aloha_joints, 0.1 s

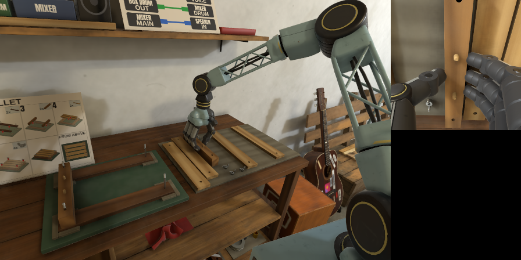R joints 24 46 53 99 -42 57 -56, 731 147 56, 1 2 -100, -18 98 2, 28, tips 0 -27 175, 30 24 178, 0 24 178, -30 24 178. Torso joints 406. Base. Camera -59 470 546, 84 -32 -45, -33 -94 6
[0.421, 0.807, 0.923, 1.720, -0.738, 0.989, -0.977, 0.18, 0.000, -0.027, 0.175, 0.030, 0.024, 0.178, 0.000, 0.024, 0.178, -0.030, 0.024, 0.178, 0.406, 0.000, 0.000, 0.000]

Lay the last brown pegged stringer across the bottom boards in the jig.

[0.424, 0.794, 0.932, 1.720, -0.728, 0.999, -0.980, 0.08, 0.000, 0.003, 0.161, 0.030, 0.006, 0.172, 0.000, 0.007, 0.172, -0.030, 0.007, 0.172, 0.406, 0.000, 0.000, 0.000]
